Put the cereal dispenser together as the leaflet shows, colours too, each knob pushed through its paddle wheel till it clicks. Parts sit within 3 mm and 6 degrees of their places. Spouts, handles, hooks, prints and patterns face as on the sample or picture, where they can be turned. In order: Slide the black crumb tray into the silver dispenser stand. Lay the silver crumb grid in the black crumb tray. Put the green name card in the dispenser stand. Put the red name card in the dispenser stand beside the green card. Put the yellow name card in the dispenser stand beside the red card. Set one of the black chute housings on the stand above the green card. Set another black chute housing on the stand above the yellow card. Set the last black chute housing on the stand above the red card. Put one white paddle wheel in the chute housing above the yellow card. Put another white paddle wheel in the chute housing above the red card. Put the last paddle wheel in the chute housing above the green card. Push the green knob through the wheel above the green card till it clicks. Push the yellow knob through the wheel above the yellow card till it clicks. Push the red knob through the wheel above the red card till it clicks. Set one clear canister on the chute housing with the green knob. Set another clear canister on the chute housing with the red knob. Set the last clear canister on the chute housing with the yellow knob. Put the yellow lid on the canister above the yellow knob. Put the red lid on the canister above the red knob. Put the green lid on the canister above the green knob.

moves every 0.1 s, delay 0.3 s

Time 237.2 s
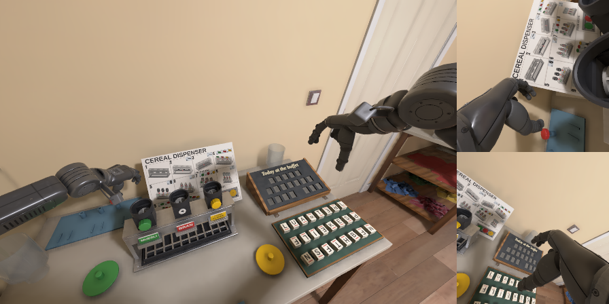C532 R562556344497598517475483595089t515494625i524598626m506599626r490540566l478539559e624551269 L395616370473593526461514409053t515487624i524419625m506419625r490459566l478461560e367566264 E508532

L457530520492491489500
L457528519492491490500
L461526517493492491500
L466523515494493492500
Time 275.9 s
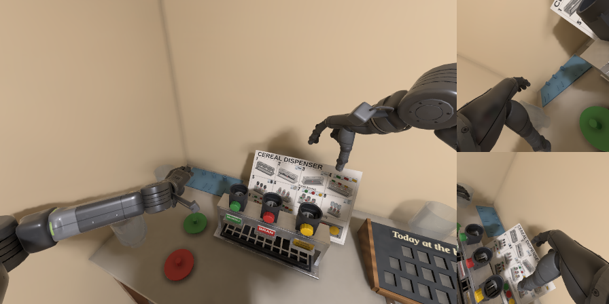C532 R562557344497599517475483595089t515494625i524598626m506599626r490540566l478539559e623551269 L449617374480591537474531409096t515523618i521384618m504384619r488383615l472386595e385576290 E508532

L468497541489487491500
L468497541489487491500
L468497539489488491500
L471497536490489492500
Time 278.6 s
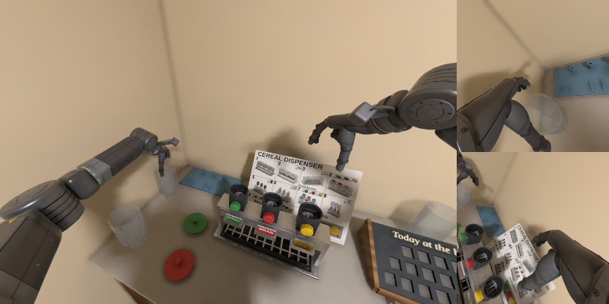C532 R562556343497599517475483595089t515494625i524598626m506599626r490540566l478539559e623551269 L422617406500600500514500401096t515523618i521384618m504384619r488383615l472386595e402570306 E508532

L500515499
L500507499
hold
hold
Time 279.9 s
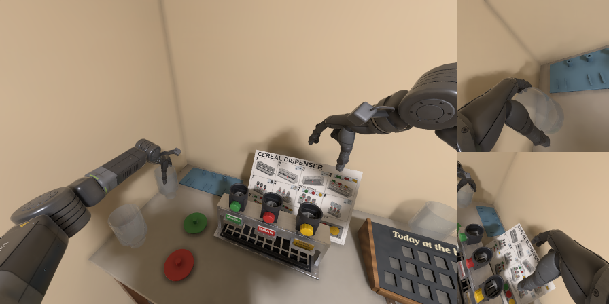C532 R562556343497599517475483595089t515494625i524598626m506599626r490540566l478539559e623551269 L423628406500600500513500401096t515515622i521391623m504392625r488390620l472395602e404575306 E508532

L500499499m500505500r500505500l500503502
Lm500505500r500505500
Lm500505500r500504500l501500500
Lt500497501i500503501m500501500l500502501
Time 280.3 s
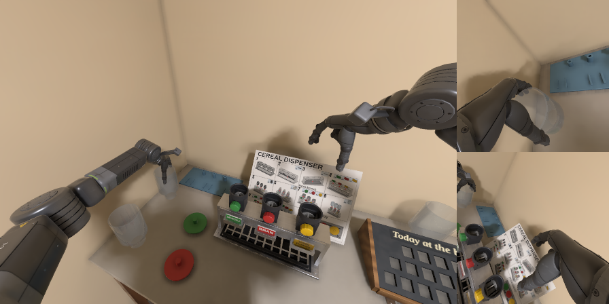C532 R562556343497599517475483595089t515494625i524598626m506599626r490540566l478539559e623551269 L422628406500600500514500401096t515515622i521392623m504398625r488397622l472398604e404575306 E508532

Lt500490503i500507502m500502500
Lt500483504i500509503m500504501
Lt500481504m500505500
Lt500481504i499511503m500510500r500503500
Lt500481505i499514504m500511500l501503501
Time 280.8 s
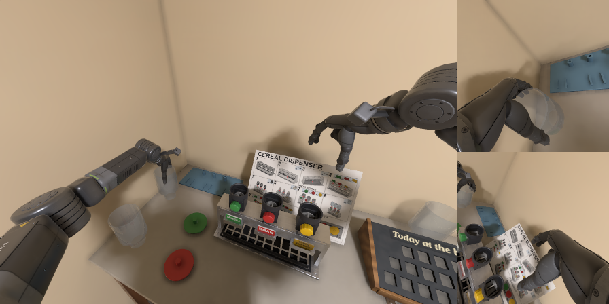C532 R562556343497599517475483595089t515494625i524598626m506599626r490540566l478539559e623551269 L422628406500600500514500401096t515513623i521395624m504399625r488401622l472402606e404575306 E508532

Lr500504501
Li499512503m500509500
L500499499
L500495499i499511503m501507500r500501500
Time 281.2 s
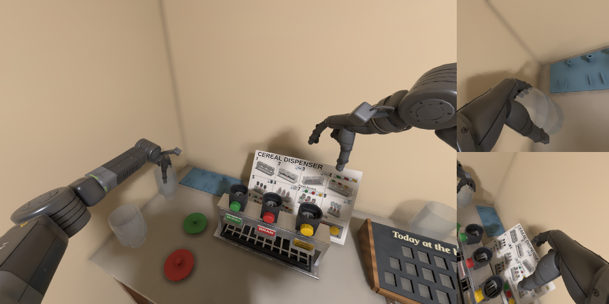C532 R562556343497598517475483595089t515494625i524598626m506599626r490540566l478539559e623551269 L422627406500600500514500401096t515514622i521395624m504400625r488401621l472404606e404575306 E508532

L502489498e497493499
L507478495500501500500e494489499
L513469491500503500500e492487498
L524464486500505500500
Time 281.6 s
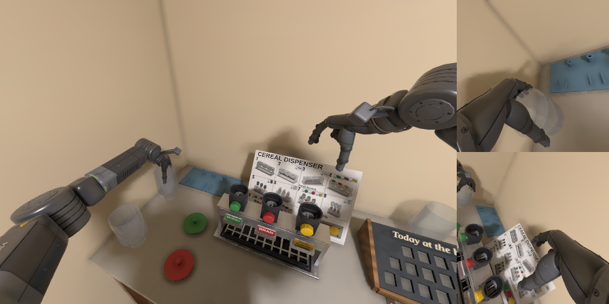C533 R562557343497599517475483595089t515494625i524598626m506599626r490540566l478539559e623551269 L423626406500600499514499401096t515516621i521395624m504401625r487402622l473405607e404574306 E508532

L532464481500506500500
L537465479500507500500
L536467479500506500500t499475506i499510503r501501500
L536466480500506500500
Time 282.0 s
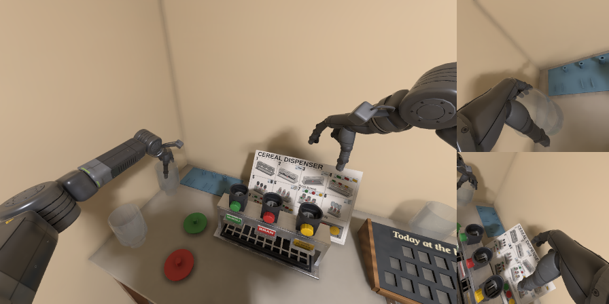C532 R562556343497598517475483595089t515494625i524598626m506599626r490540566l478539559e623551269 L432613401500600500508500400096t515516622i521395624m504401625r487402622l473405607e400569305 E508532

L537466479500507500500
L537465479500507500500
L537466479499507500500e508486506
L537466479499507499500e509483507
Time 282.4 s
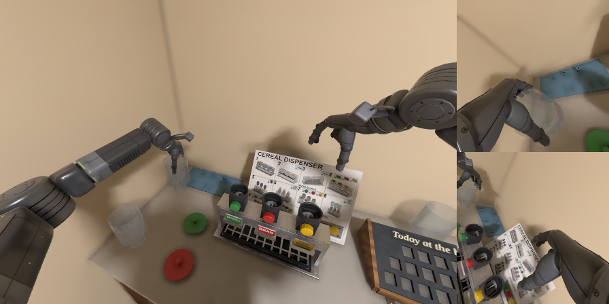C532 R562556343497599517475483595089t515494625i524598626m506599626r490540566l478539559e623551269 L446600393500600500499500400096t514515622i521394624m504399625r488401622l473405607e400565306 E508532

L536466479500507500500
L536467479500506500500
L536465479500506500500
L537466478500507500500
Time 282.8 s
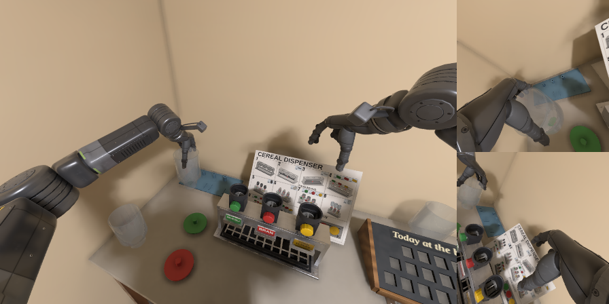C532 R562556343497599517475483595089t515494625i524598626m506599626r490540566l478539559e623551269 L461587385500600500490500401096t514515622i521394624m504399625r488401622l473405607e403559308 E508532

L536466478500507500500
L536466478500507500500m501509500
L536466479500507500500
L537468479500507500500
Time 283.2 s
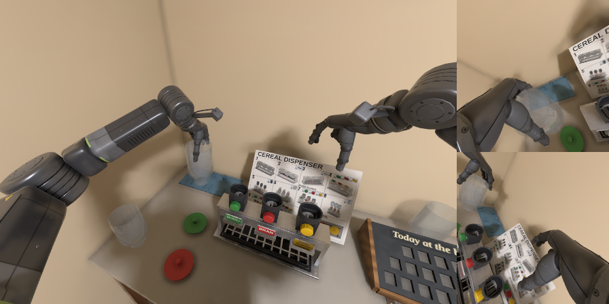C532 R562556343497599517475483595089t515494625i524598626m506599626r490540566l478539559e623551269 L476574377500600500481500402096t514515622i521394624m504399625r488401622l473405607e410554312 E508532

L538472477499506500500e525481506
L540480475500506499500e525486506
L541490474500507499500e524490505
L538501475500507500500e523497505
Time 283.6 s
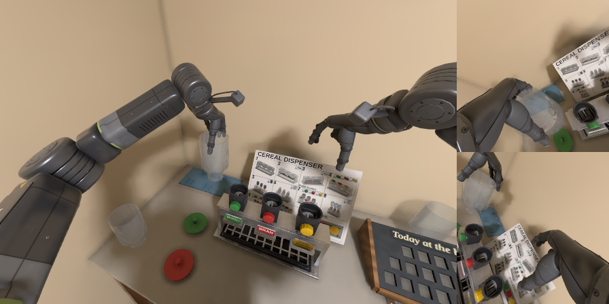C532 R562556343497599517475483595089t515494625i524598626m506599626r490540566l478539559e623551269 L491562369500600500472500404096t514515622i521394624m504399625r488401622l473405607e420547315 E508532

L530507480500505500500
L518510487
L506511494
L499506498
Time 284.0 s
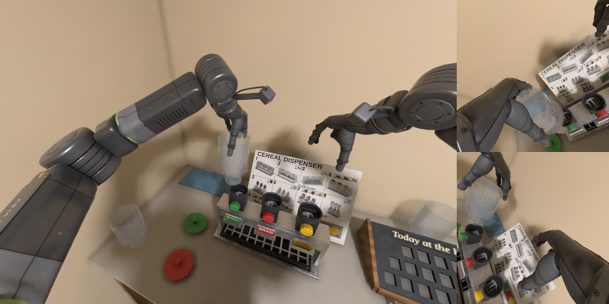C532 R562557343497599517475483595089t515494625i524598626m506599626r490540566l478539559e623551269 L506561361500600500464500407096t514515622i521394624m504399625r488401622l473405607e426544317 E508532

hold
hold
Lt501476506i498510503
hold
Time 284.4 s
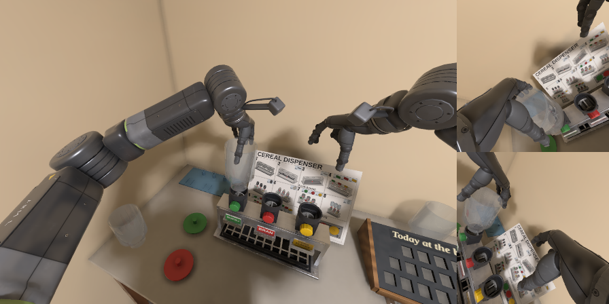C532 R562557343497599517475483595089t515494625i524598626m506599626r490540566l478539559e623551269 L509565359500600500463500407096t514515622i521394624m504399625r488401622l473405607e429547318 E508532

hold
hold
hold
Lt499477505m501510501
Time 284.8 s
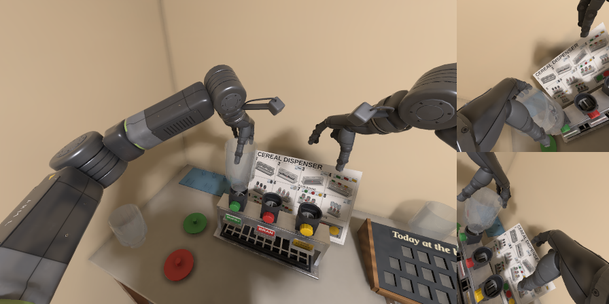C532 R562557343497598517475483595089t515494625i524598626m506599626r490540566l478539559e623551269 L509565359500600500463500407096t515515622i521394624m504399625r488401622l473405607e429547318 E508532

L498499499
hold
Lt498479504i499511503r500503501
L498498499
hold
Lm500511500
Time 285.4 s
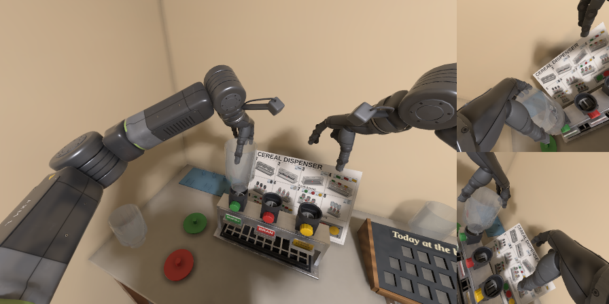C532 R562557343497599517475483595089t515494625i524598626m506599626r490540566l478539559e623551269 L509565359500600500463500407096t516512623i521394624m504399626r488401622l473405607e429547318 E508532

L499500499
L498502498501501501500
L498505498502501502500
L498506499
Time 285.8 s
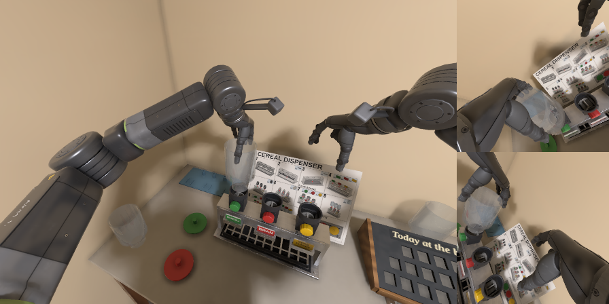C532 R562557343497598517475483595089t515494625i524598626m506599626r490540566l478539559e623551269 L509565359500600500463500407096t515511623i520395624m504399626r488400622l473405607e428547318 E508532

L499506499
L499506499t498481504i500509503
L499506498
L498507499
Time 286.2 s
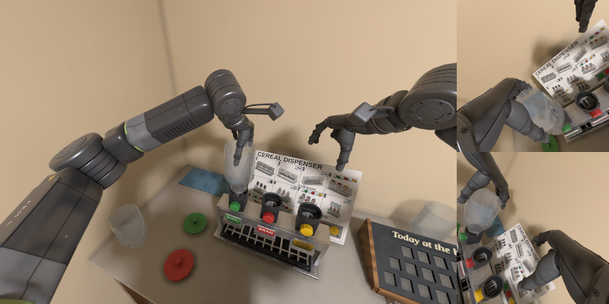C532 R562557343497598517475483595089t515494625i524598626m506599626r490540566l478539559e623551269 L508567359498600501462501407096t515511623i520395624m504399625r488401622l473405607e428548318 E508532

L498508499
L499508499
L499505499
L499502499
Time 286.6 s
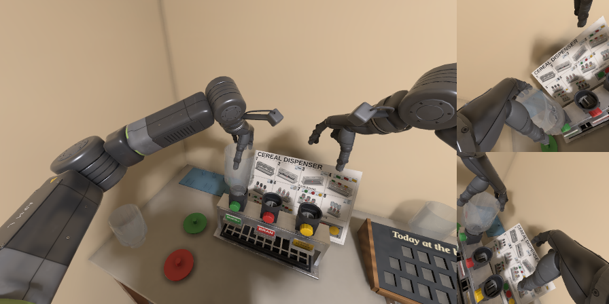C532 R562557343497598517475483595089t515494625i524598626m506599626r490540566l478539559e623551269 L508570359498600501462501407096t514513623i521394624m504399625r488401622l473405607e427550318 E508532

hold
hold
hold
R502502498 L499500499t500490503i500505502m500505501r500501500
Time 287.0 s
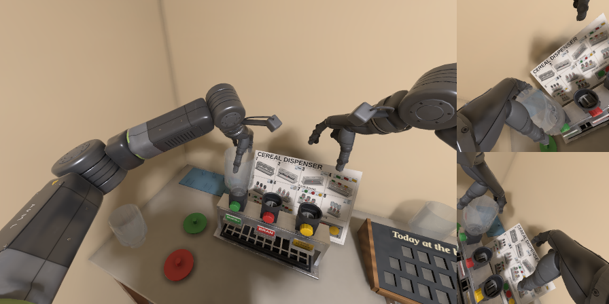C532 R562557343497599517475483595089t515494625i524598626m506599626r490540566l478539559e623551269 L508573359498600501462501407096t514513623i521394624m504399625r488401622l473405607e427551318 E508532

R507506498 Lt501500500i500501500m500501500r500501500
R515513497 L499500499t500500499i500499500m500499500r500499500l500499500
R522519496 L499499498t500499500i500499499m500498500r500498500
R530527494 Lt499500499i500496498m500497500r500497500l500498499
R534530494 Lt499502499m500496500r500496500l500497499
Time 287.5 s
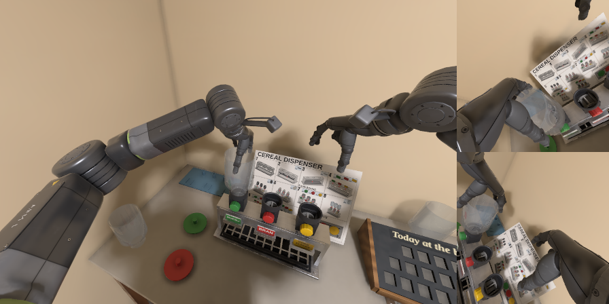C532 R563558343497599517475483595089t515494625i524598626m506599626r490540566l478539559e624552267 L509573359498600501462501407096t514516622i521393624m504399626r488401622l473405607e427552318 E508532

R533529494 L498494499t500508495i500489493m500487494r500486495l500492496
R527523495 L498487499t500507496i500485490m500488494l499490494
R518516496 L498477500t501504498i500492494m500491495r500490495l500491494
R511510498 L496471501i500499499l500489492
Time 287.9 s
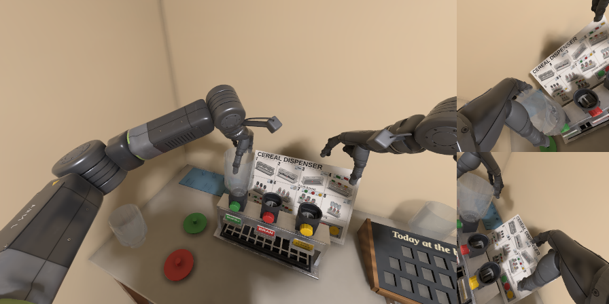C532 R577570342497598517475483595089t515494625i524598626m506599626r490540566l478539559e631558254 L508573359498600501462501407096t514517620i521393624m504395625r487396622l473402606e427551318 E508532

R504504499 L483473505500498498500t502500500l499490493
L469482508499496497500t501500500r500499499
R498499499 L457500505499494496500i500501501e463506491
L452515499499493495500t499500500
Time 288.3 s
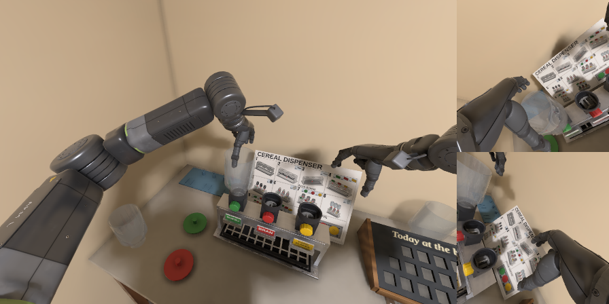C532 R584576341497598517475483595089t515494625i524598626m506599626r490540566l478539559e632560248 L507564359499600501462501407096t515522618i521383617m504384620r487384616l473391599e427547318 E508532

L451524494499493495500
L452525492499493495500
L452526491499493495500
L453526491500493495500
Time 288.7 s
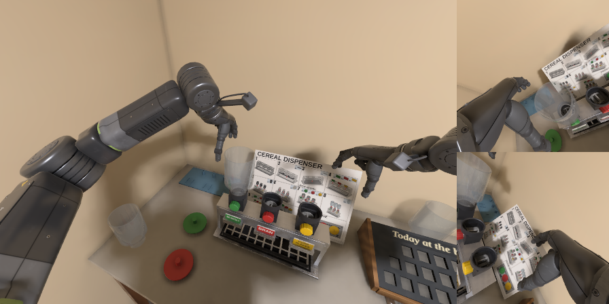C532 R584576341497599517475483595089t515494625i524598626m506599626r490540566l478539559e633559248 L493564361504600500469502405096t516522618i521384618m504383619r487383616l472386595e415549314 E508532

L453526491499494496500
L452527490499494496500e458512464
L452527490499493495500e459509460
L453527491499493495500e461507457
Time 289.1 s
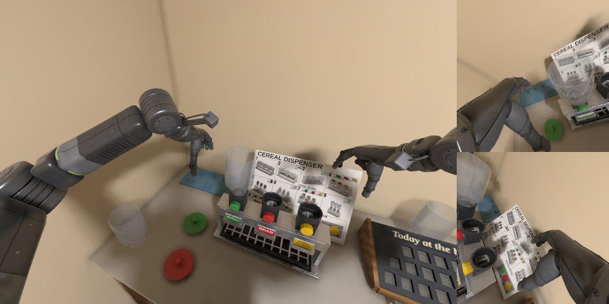C532 R584576341497598517475483595089t515494625i524598626m506599626r490540566l478539559e633559248 L472576357512599501480503402096t515522618i521384618m504383619r487383616l472386595e392560301 E508532

L453526491499493495500
R500498499 L452526491499493495500
L452527491499493496500
L453526491499494496500
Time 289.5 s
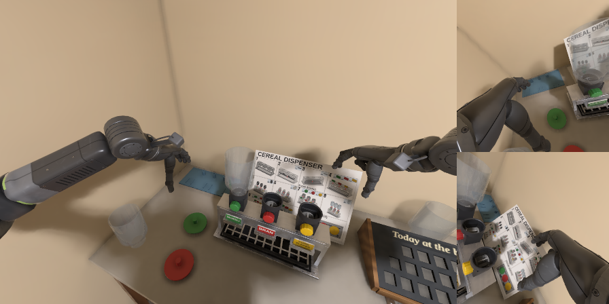C532 R584577341497599517475483595089t515494625i524598626m506599626r490540566l478539559e633560248 L454588354518598501489503401096t515522618i521384618m504383619r487383616l472386595e377563284 E508532

L454526491499494495500
L453526491499493495500
L453527491499493495500
L454526491499493496500
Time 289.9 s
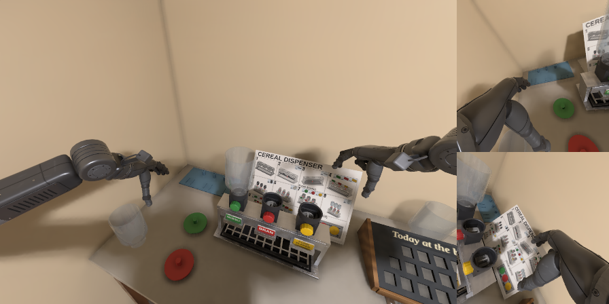C532 R584576341497598517475483595089t515494625i524598626m506599626r490540566l478539559e633560248 L435599350525597502499502400096t515522618i521384618m504383619r487383616l472386595e367561265 E508532

L458524492499494496500
L464520494500494496500
L474515496500496497500
L484509497500497499500
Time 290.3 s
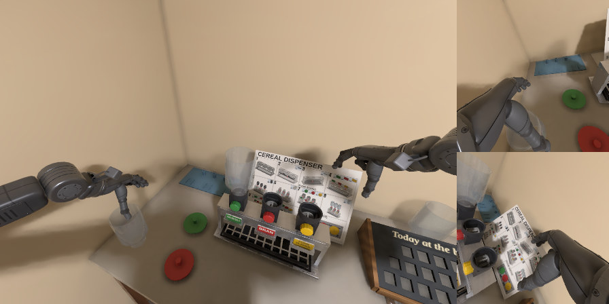C532 R584576341497598517475483595089t515494625i524598626m506599626r490540566l478539559e633560248 L416610346531595503509501400096t515522618i521384618m504383619r487383616l472386595e363555252 E508532

hold
hold
L501499500
hold
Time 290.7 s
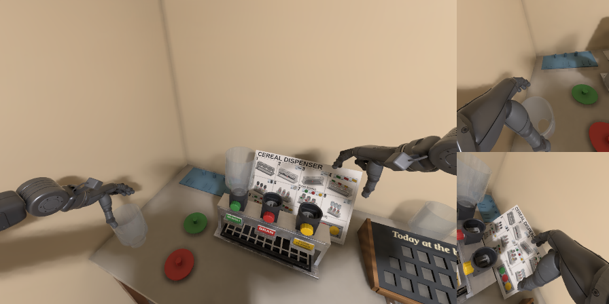C532 R584576341497598517475483595089t515494625i524598626m506599626r490540566l478539559e633560248 L407615345534594505514500401096t515522618i521384618m504383619r487383616l472386595e363553248 E508532

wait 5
R502500501 L502500501
L503500501
hold
R501500500
hold
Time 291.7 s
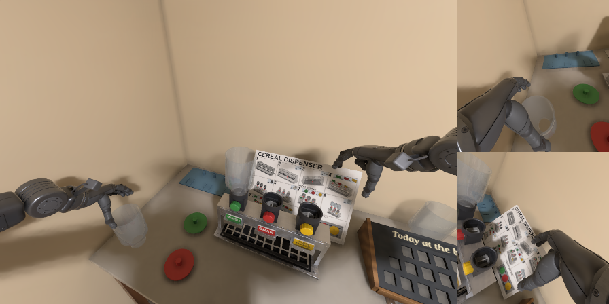C532 R585576341497598517475483595089t515494625i524598626m506599626r490540566l478539559e633560249 L407616345534594505514500401096t515522618i521384618m504383619r487383616l472386595e363553248 E508532

hold
L500505499
L501511499
L501520500
L501525500
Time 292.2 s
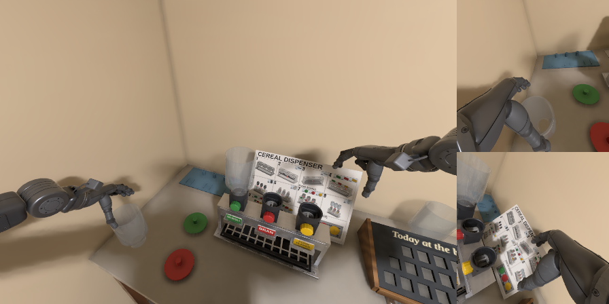C532 R585576341497598517475483595089t515494625i524598626m506599626r490540566l478539559e633560248 L407616345534594505514500401096t515522618i521384618m504383619r487383616l472386595e363553248 E508532

L501523499
L500515500
L501507500
hold
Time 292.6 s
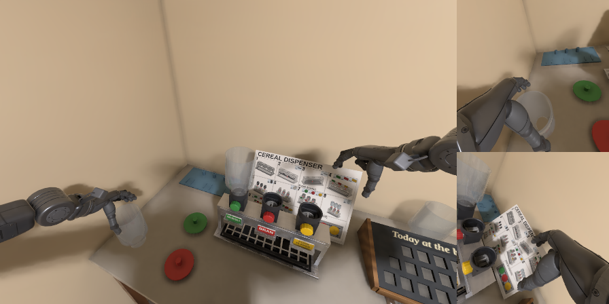C532 R585577341497598517475483595089t515494625i524598626m506599626r490540566l478539559e633560248 L407625345534594505514500401096t515522618i521384618m504383619r487383616l472386595e363555250 E508532

hold
hold
hold
hold
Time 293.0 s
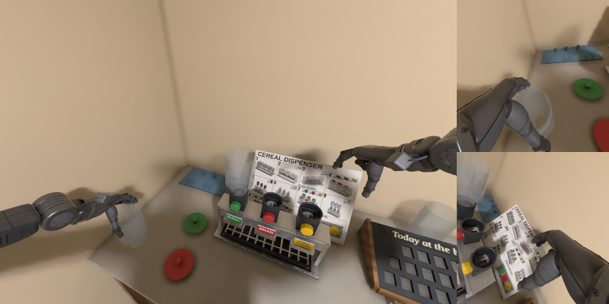C532 R585576341497598517475483595089t515494625i524598626m506599626r490540566l478539559e633560248 L408627345534594505514500401096t515522618i521384618m504383619r487383616l472386595e363556251 E508532

L499499500
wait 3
Lt500495502i500505503m500505503r500504503l500505504
hold
Lt500496502i500505503m500505503r500505503l500505503
Li500505503m500505503r500506503l500506504
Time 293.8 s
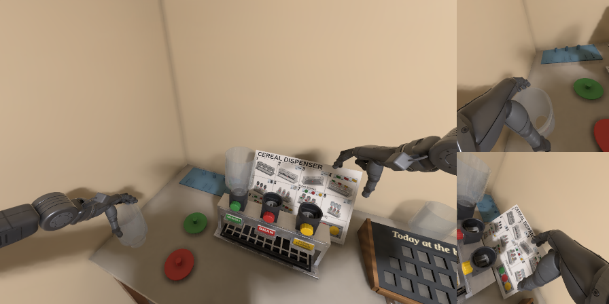C532 R585576341497598517475483595089t515494625i524598626m506599626r490540566l478539559e633560248 L407627345534594505514500401096t515522618i521384618m504383619r487383616l472386595e363556251 E508532

Li500505503m500505503r500505503l500506504
Lt500497502i500506503m500505502r500505502l500504503
Lt500496503i500501501m500506501r500505501l500503502
Lm500505500r500505500l500502501
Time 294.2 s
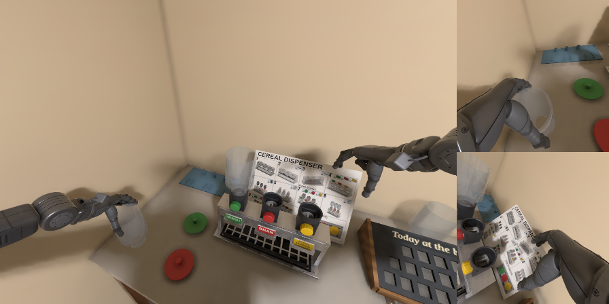C532 R585576341497598517475483595089t515494625i524598626m506599626r490540566l478539559e633560248 L407627345534594505514500401096t515517620i521391623m504391624r487390620l472394601e363556251 E508532

Lt501500500m500505500r500506500l501503502
Lm500505500r500505500
Lt500498500m500505500r500506500l500501500
Lt499490504i500504502m500501500r500502500l500501501
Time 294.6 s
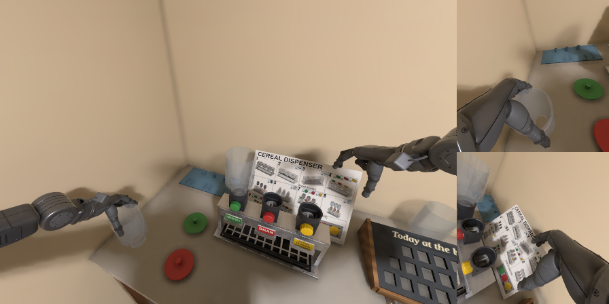C532 R585576341497598517475483595089t515494625i524598626m506599626r490540566l478539559e633560248 L407627345534594505514500401096t515518621i521392623m504397625r488396621l472398604e363556251 E508532

Lt499481506i500507502m500501500
Lt499475507i500510503m500504500r500501500
Li500511504m500507501r500505501
Lm500509501r500507501
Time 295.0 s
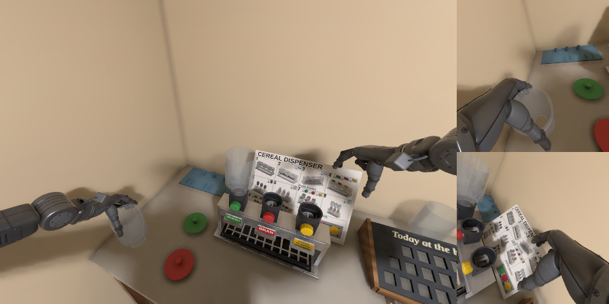C532 R585576341497598517475483595089t515494625i524598626m506599626r490540566l478539559e633560248 L407627345534594505514500401096t515519620i521392623m504399625r488401621l472402606e363556251 E508532

Li499512504r500506501
Li499512504
hold
L500500499
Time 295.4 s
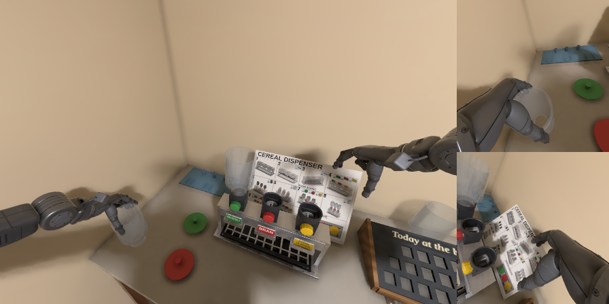C532 R585576341497598517475483595089t515494625i524598626m506599626r490540566l478539559e633560248 L407627345534594505514500401096t515513623i522393624m504400625r487403622l472401605e363556251 E508532

L500496499t500483504i499510503m500506500r501502500
L502489499499501500500
L510479498
L521472495500502500500
L533470490500504500500
L542472487500505500500
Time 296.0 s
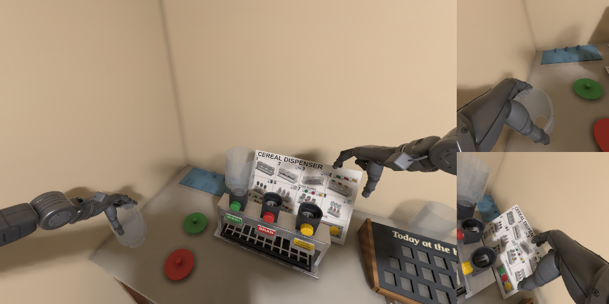C532 R585576341497598517475483595089t515494625i524598626m506599626r490540566l478539559e633560248 L408625344534594504513500401096t515514622i521395624m504401626r488403622l472401605e363555250 E508532

L547473486501506499500
L548474486501506499500
L548474486500505500500
L547475486500505500500
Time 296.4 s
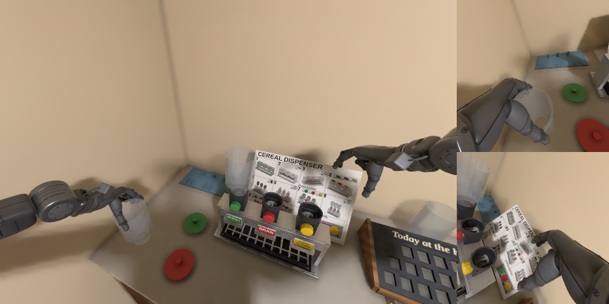C532 R585576341497598517475483595089t515494625i524598626m506599626r490540566l478539559e633560248 L421614340534594503508500400096t515514622i521395624m504401625r488403622l472401605e363555251 E508532

L547474486500506500500
L547474486500506500500e509510531
L547474486500506500500
L547475486500505500500
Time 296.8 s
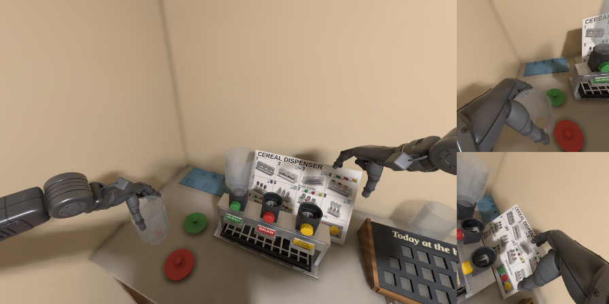C532 R585576341497598517475483595089t515494625i524598626m506599626r490540566l478539559e633560248 L441603335534594501501501400096t515514622i521395624m504401625r488403622l472401605e365559259 E508532

L547475485500505500500
L546475486500505500500
L547474486500506499500
L546475486500506499500t500484504r500502501
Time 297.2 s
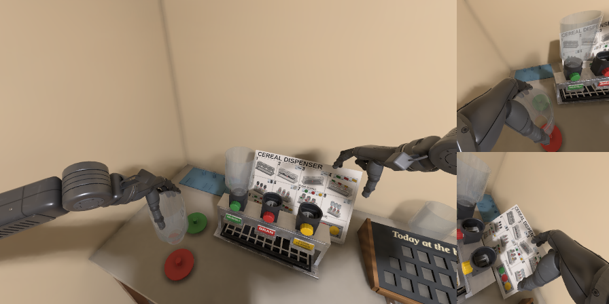C532 R585576341497598517475483595089t515494625i524598626m506599626r490540566l478539559e633560248 L460594329534594498493501400096t515514622i521395624m504401626r488403622l472401605e372563275 E508532

L546474487500506500500
L547473489500506500500e545488545
L547472493500505500500r500503500e548483541
L546471498501505500500e548481535
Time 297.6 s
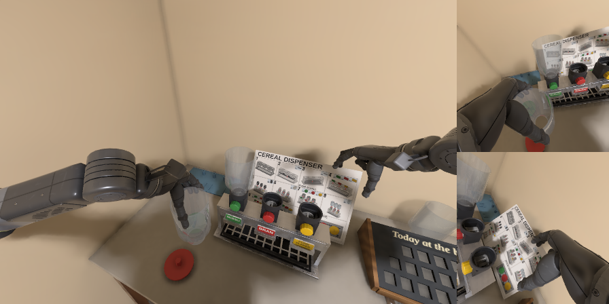C532 R585577341497599517475483595089t515494625i524598626m506599626r490540566l478539559e633560248 L479584324534594496486501401096t515514622i521395624m504401626r488403622l472401605e386564295 E508532

L544469505501505500500
L542468510500505499500
L540468513500505499500
L541469516501505499500
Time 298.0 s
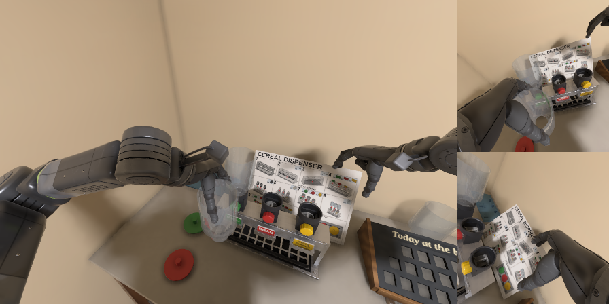C532 R585577341497598517475483595089t515494625i524598626m506599626r490540566l478539559e633560248 L498573322534594494478501402096t515514622i521395624m504401625r487404622l472401605e405557310 E508532

L543476517501505500500
L545485520501505500500
L543494526501504499500
L538500533501504499500
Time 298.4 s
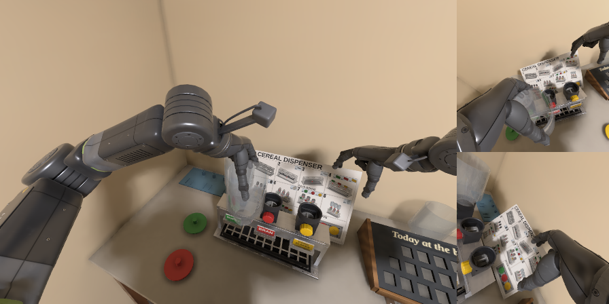C532 R585577341497599517475483595089t515494625i524598626m506599626r490540566l478539559e633560248 L513562327533594492472501404096t515515622i521395624m504401625r487404622l472401605e418551316 E508532

L528507535501504499500
L519511532501504499500
L509512521e508506501
L503511509
